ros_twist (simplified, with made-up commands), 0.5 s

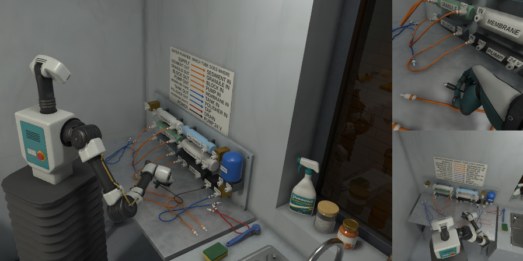R 398 -285 851, 0 42 -91, 100 0 0, 0, tips 18 37 106, 19 52 107, 7 45 63, -10 43 56, -22 42 51. Base. Camera -928 -1170 1970, 80 41 -44, 47 -88 5

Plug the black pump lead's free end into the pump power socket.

twist: {linear: {x: 0.011, y: -0.037, z: 0.120}, angular: {x: -0.13, y: 0.13, z: -0.45}}
gripper: {position: 0.000}
thumb: {thumb_x: 0.001, thumb_y: 0.003, thumb_z: -0.001}
index: {index_x: 0.001, index_y: -0.003, index_z: -0.001}
middle: {middle_x: 0.000, middle_y: 0.000, middle_z: 0.000}
ring: {ring_x: 0.000, ring_y: 0.000, ring_z: 0.000}
little: {little_x: 0.000, little_y: 0.000, little_z: 0.000}
cmd_vel: {linear: {x: 0.000, y: 0.000}, angular: {z: 0.000}}
